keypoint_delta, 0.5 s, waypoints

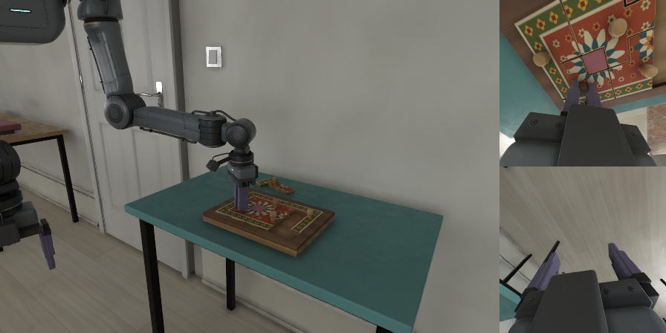R -426 368 488, 0 100 0, -77 0 -64, 94. L -23 387 822, 0 100 0, 38 0 -92, 16. Base. Camera 434, 0 32 95, 100 0 0

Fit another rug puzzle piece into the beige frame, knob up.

R500500500 L500500500504501490496501510 B500500500
